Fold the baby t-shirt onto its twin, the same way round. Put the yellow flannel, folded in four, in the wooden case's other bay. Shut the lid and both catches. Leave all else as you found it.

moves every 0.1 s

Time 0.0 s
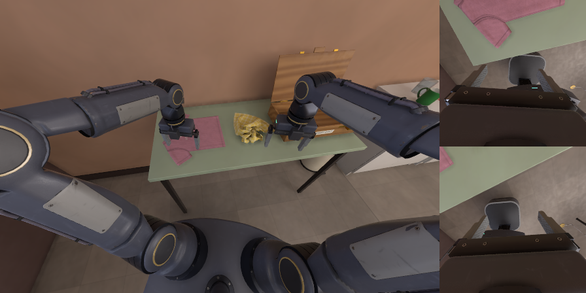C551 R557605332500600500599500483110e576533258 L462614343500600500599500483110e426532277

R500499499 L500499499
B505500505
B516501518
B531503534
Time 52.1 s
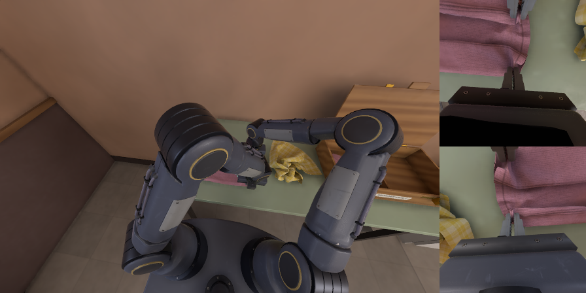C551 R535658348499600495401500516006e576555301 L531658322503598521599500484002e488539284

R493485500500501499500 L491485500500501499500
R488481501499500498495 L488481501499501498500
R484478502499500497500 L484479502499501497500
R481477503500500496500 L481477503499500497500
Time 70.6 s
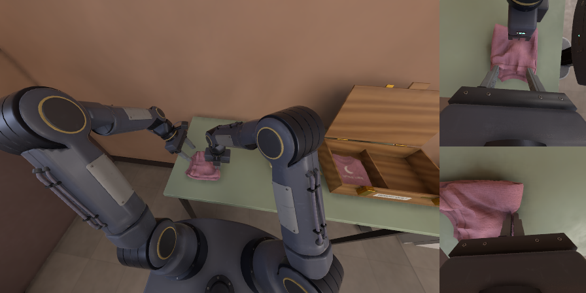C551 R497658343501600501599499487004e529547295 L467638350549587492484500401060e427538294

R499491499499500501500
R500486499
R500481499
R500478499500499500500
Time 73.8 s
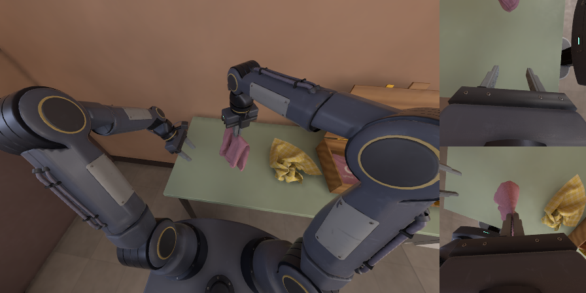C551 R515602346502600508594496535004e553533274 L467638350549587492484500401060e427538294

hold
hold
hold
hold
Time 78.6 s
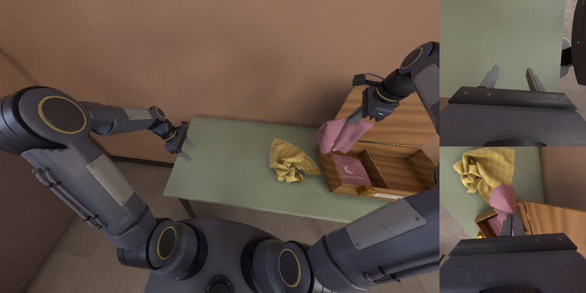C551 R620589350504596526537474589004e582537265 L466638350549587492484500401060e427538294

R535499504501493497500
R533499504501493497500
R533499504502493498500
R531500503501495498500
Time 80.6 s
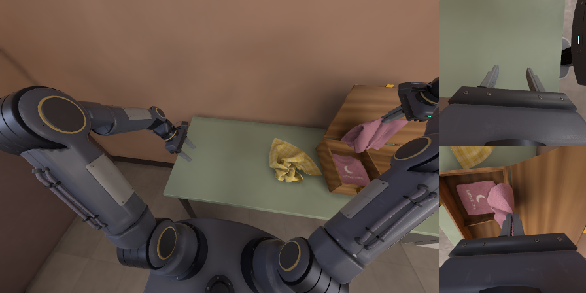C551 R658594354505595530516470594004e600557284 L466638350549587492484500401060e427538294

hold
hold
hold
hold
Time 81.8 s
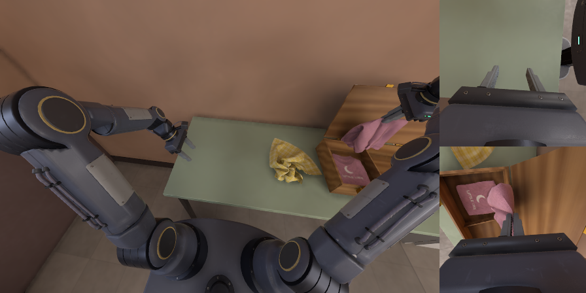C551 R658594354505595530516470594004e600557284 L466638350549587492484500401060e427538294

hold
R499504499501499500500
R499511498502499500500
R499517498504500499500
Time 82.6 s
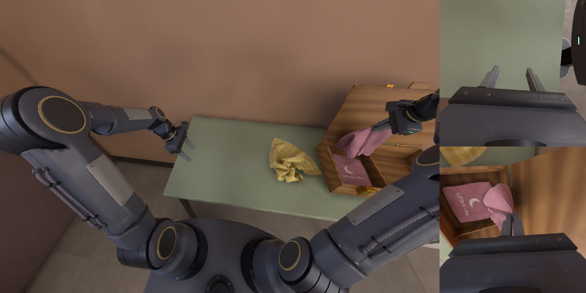C551 R658606355506591542514458590004e598550276 L466638350549587492484500401060e427538294

R500513501511500498500
R500510502511500498500
R500509502512500498500
R499507502512500498500
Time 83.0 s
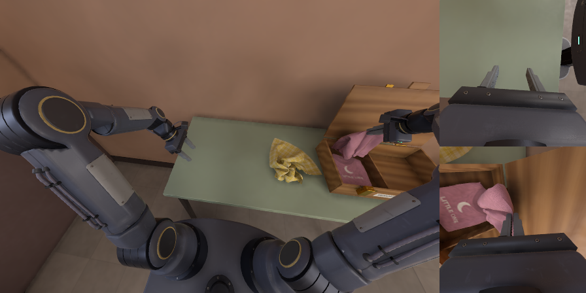C551 R658612356509582556513443581003e598547269 L466638350549587492484500401060e427538294

R500505501511500499500
R500504500509500499500
R500502499507500499500
hold
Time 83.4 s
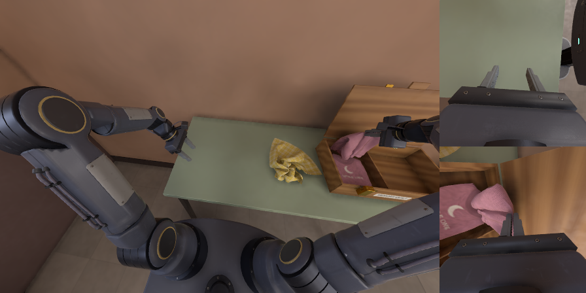C551 R658613356511575566512433574003e599546264 L466638350549587492484500401060e427538294

hold
hold
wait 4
R499502499
R498506497
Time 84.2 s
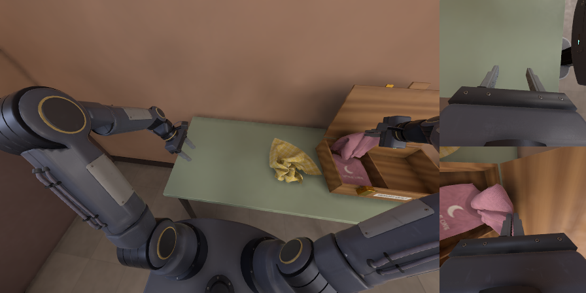C551 R658614356510575566512433574003e599546264 L466638350549587492484500401060e427538294

R498510494
R498512490
R497513486
R497512482499500500500
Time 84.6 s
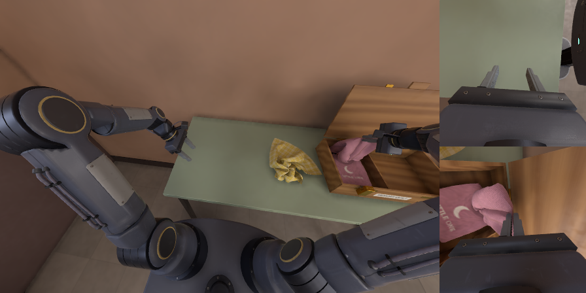C551 R657619352511575566512433574003e600546262 L466638350549587492484500401060e427538294

R496512480497500500500
R496513479496500500500
R496514479495500501500
R497514479495500501500
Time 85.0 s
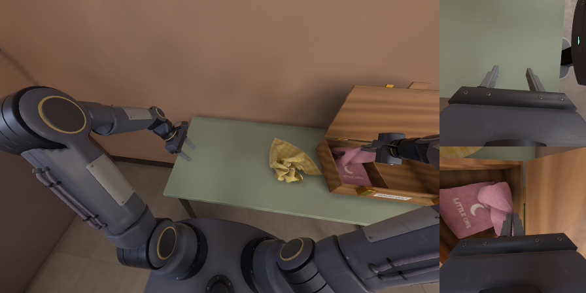C551 R656625344510578562513438577003e599545259 L466638350549587492484500401060e427538294

R497514478494500501500
R496514478494500501500
R496514479493500501500
R496516478493500501500
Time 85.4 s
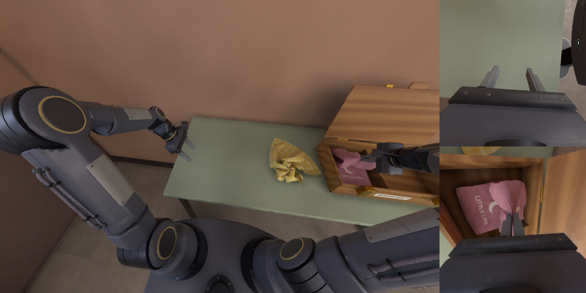C551 R654632335509584554514446583003e598544258 L466638350549587492484500401060e427538294

R497516480493500501500
R497516480492500501500
R497515482492500501500
R497515482493500501500
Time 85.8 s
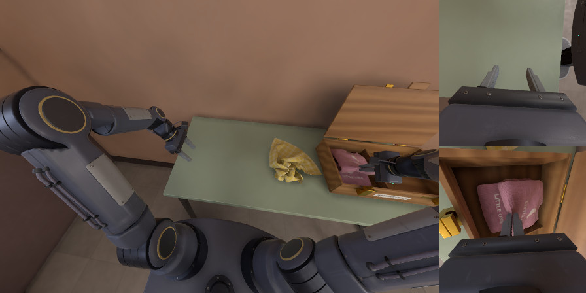C551 R653639326507589544515455588003e598544258 L466638350549587492484500401060e427538294

R497515483493500501500
R497514485493500501500
R498512488494500501500
R498511490494500500500
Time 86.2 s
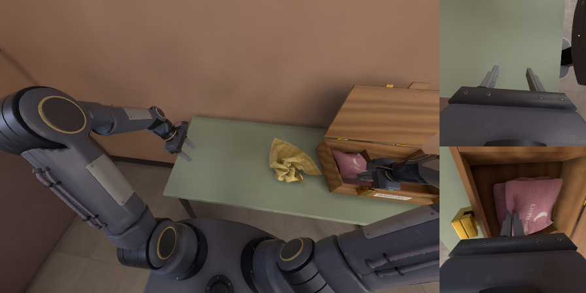C551 R652646320505593535515464592003e599545260 L466638350549587492484500401060e427538294

R498508492496500500500
R498505495498500500500
R499503497498500500500
hold
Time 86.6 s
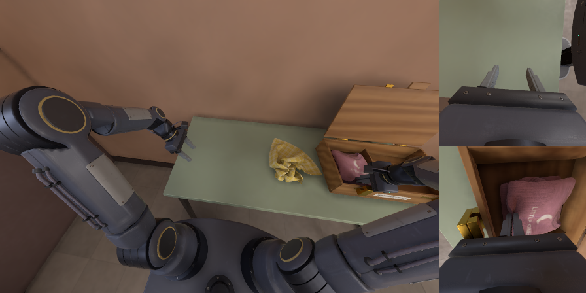C551 R651649318505595531515469594003e599545261 L466638350549587492484500401060e427538294

hold
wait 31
R500499499500499500500
R500499498500497500500
R499500498500496501500
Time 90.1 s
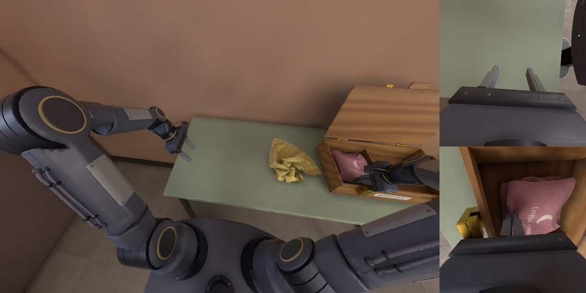C551 R652649318505595531514469594003e600546261 L466638350549587492484500401060e427538294

R498500498499495501500
R499500497499494500500
R499500497499494500500
R499500497499494500500
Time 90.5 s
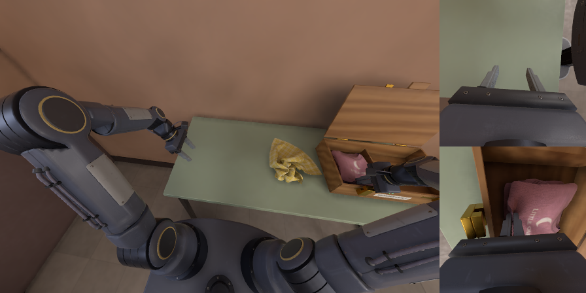C551 R651649317501595530506470595003e601546261 L466638350549587492484500401060e427538294

R499500497499494500500
R499501497499493500500
R498502497498493500500
R498502497498494500500
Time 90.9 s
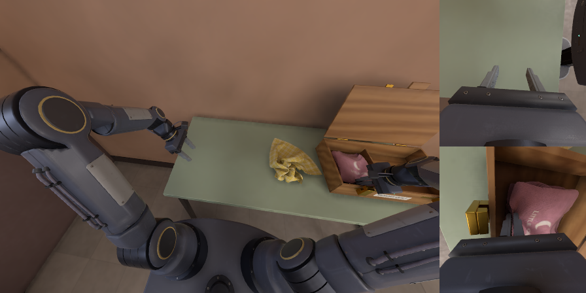C551 R651650316499596528497471596003e602547261 L466638350549587492484500401060e427538294

R499502498498494500500
R499502497498495500500
R499502497499496500500
hold
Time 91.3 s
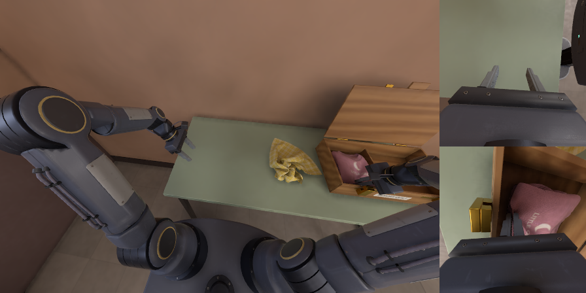C551 R651650316497596527489473596004e602548261 L466638350549587492484500401060e427538294

R499501499499499500500
hold
hold
R499501498
hold
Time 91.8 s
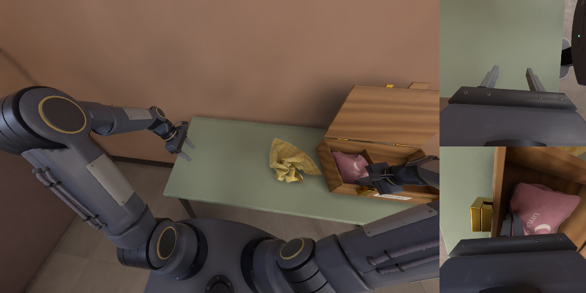C551 R651650316497596526488474596004e603548261 L466638350549587492484500401060e427538294

hold
R499501499499502500500
R498501499499504500500
R498500499499505500500
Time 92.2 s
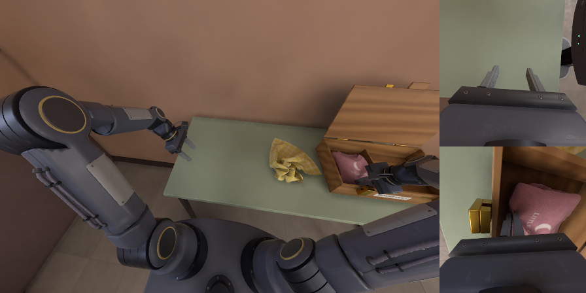C551 R651650316498597526492474596004e602548262 L466638350549587492484500401060e427538294

R499500498499505501508
R499500498499505501500
R499500499499505500510
R499500499498505500503
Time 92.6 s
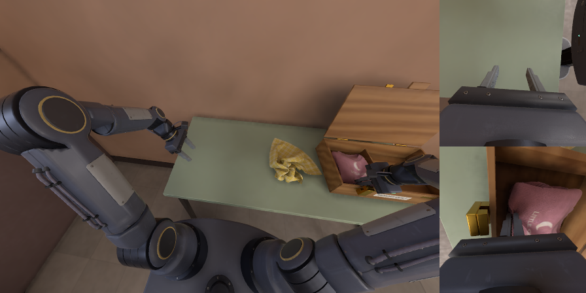C551 R651650316499597525499475597011e601547262 L466638350549587492484500401060e427538294

R499499499498505500508
R499498500498505500500
R499498499498505500506
R499499499498505500500
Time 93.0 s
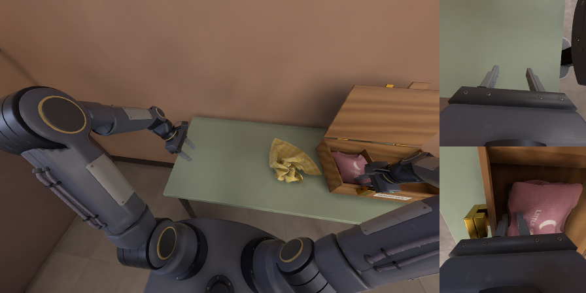C551 R650650316501598522507478597020e600547263 L466638350549587492484500401060e427538294

R499499499498504500500
R500499499
hold
hold
hold
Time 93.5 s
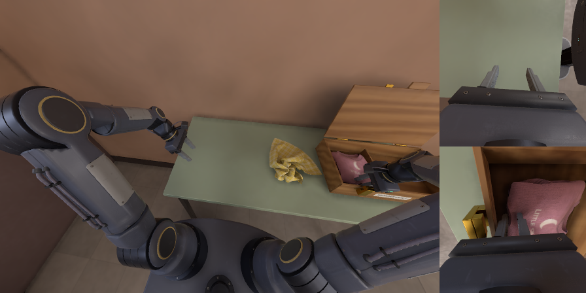C551 R651650316501598520510480597020e600547264 L466638350549587492484500401060e427538294

R499497500500501500500e496499504
R499494499499502500500e495498504
R499490499498502500500
R500487499497503499503
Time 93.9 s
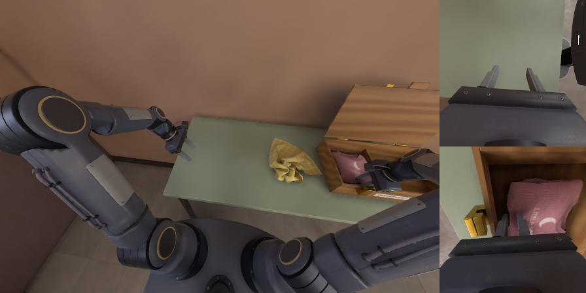C551 R650648316502598519512481598020e598546265 L466638350549587492484500401060e427538294

R500485499497504500500
R499483500497503500507
R499482500497502500500
R498480502496501500505
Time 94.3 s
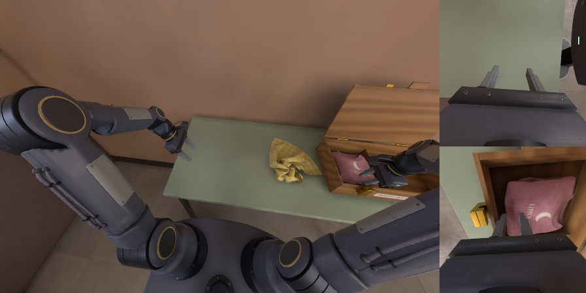C551 R650641316503599514516486598027e596544265 L466638350549587492484500401060e427538294

R497478506496501501500
R495476510497500501506
R494473513497500500500
R493472515497500500500
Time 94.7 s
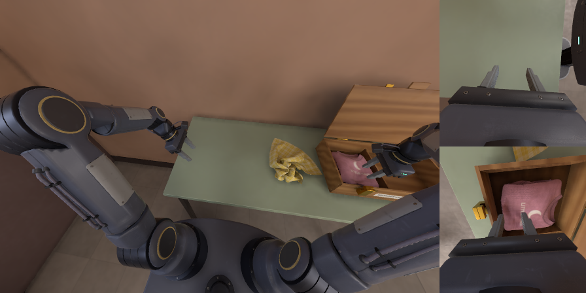C551 R649630320502600509517491598038e594543266 L466638350549587492484500401060e427538294

R493476514497500501500
R495483509
R497490505499500500500
R499496501500500500503
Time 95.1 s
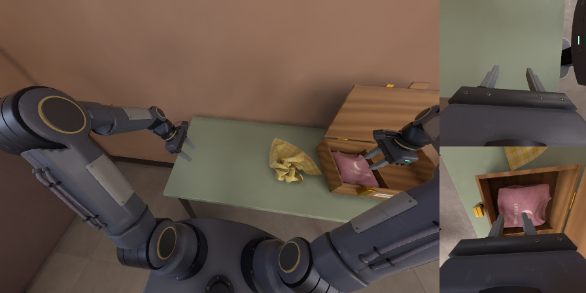C551 R647623325501600505517495598038e593543268 L466638350549587492484500401060e427538294

hold
hold
hold
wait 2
R499499499
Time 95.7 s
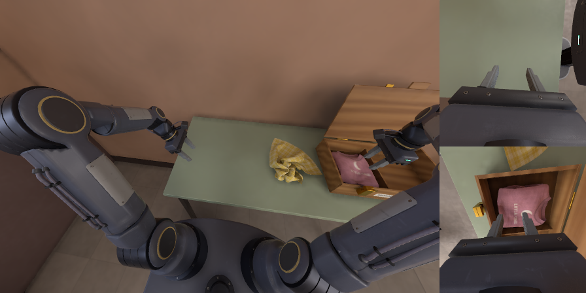C551 R647623325501600506517494598041e593543268 L466638350549587492484500401060e427538294

R498499499 B500499500
R497499499 B500498500
R496499500 B500496500
R495499500 B500495500
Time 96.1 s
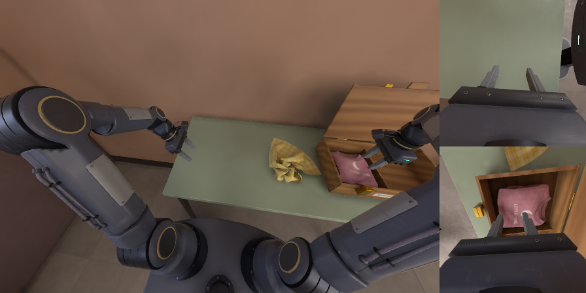C551 R646623325501600506517494598041e592543268 L466638350549587492484500401060e427538294

R494500499 B501494500
R493500499 B501493500
R492499500 B500492501
R491499500 B500491501
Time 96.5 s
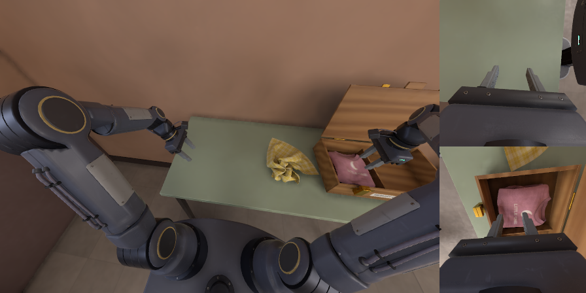C551 R643623325501600506517494598041e591542267 L466638350549587492484500401060e426538294

R489499499 B501490500
R489499500 B501489500
R488500500 B501488500
R486499500 B501487501
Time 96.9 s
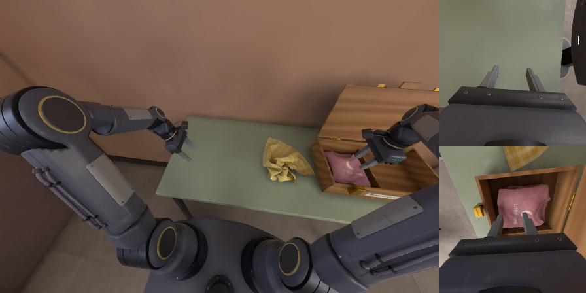C551 R637623326501600506517494598041e589540265 L466638350549587492484500401060e426538294

R487499500 B501487501
R486499500 B501486501
R485500500 B501485500
R485499500 B501485500
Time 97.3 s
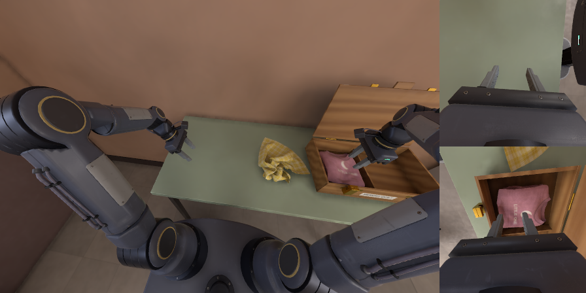C551 R631623326501600506517494598041e587538263 L466638350549587492484500401060e426538294

R484499500 B501484501
R484499500 B501484501
R484499501 B501484500
R483499501 B501483500
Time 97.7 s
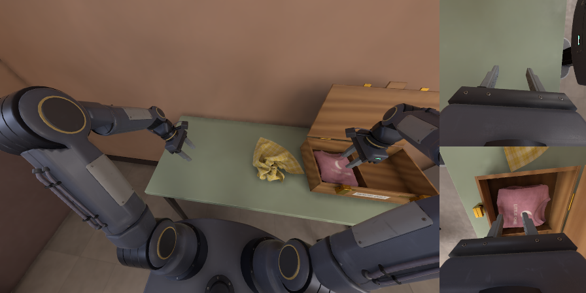C551 R624623327501600506517494598041e585537261 L466638350549587492484500401060e426538294

R483499500 B501483501
R483500500 B501483501
R483499500 B501483501
R483499500 B501484501
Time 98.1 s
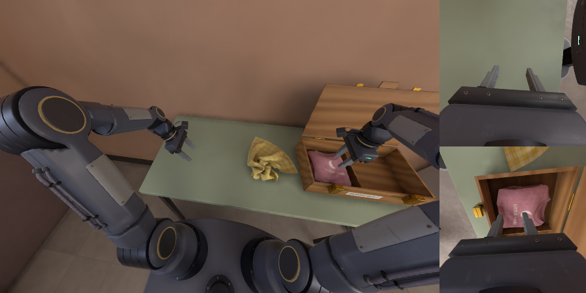C551 R617623327501600506517494598041e583536259 L466638350549587492484500401060e426538294

R483499500 B501483500
R484500500 B501484500
R484499501 B501484501
R484499501 B501484501
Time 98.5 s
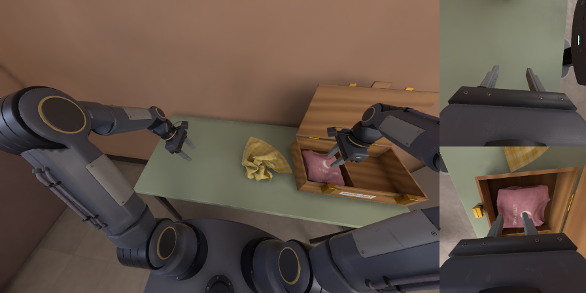C551 R610623328501600506517494598041e582535257 L466638350549587492484500401060e426538294

R485499500 B501485500
R486499499 B501486500
R487499500 B500487501
R486500500 B500487501
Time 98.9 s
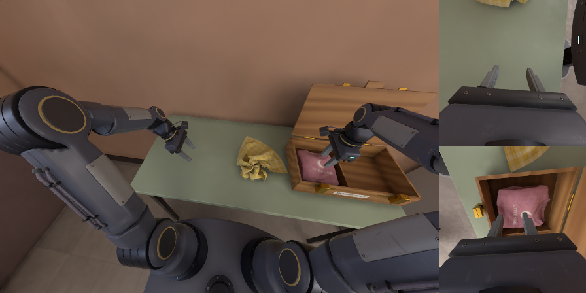C551 R604623329501600506517494598041e581534256 L466638350549587492484500401060e426538294

R488500500500501500500 B501488500
R489499500 B501489500
R490499500 B501490501
R491499499 B501491501
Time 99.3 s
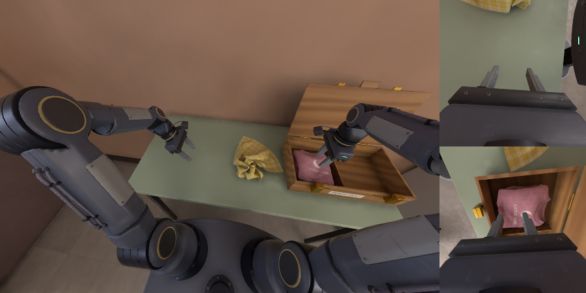C551 R599623329501600506518494598041e580534256 L466638350549587492484500401060e426538294

R491499500 B500492500
R493500500 B500493500
R494499499 B500494500
R495499500 B501495500
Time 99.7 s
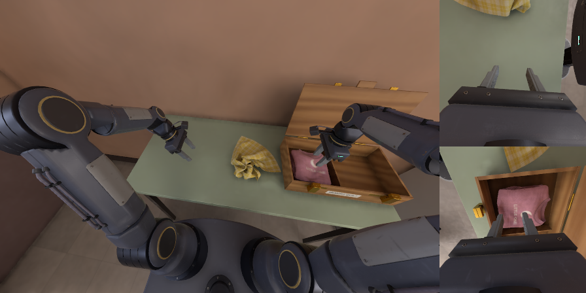C551 R597623329501600506518494598041e580534255 L466638350549587492484500401060e427538294

R496499500 B500496500
R497500499 B500497500
hold
hold
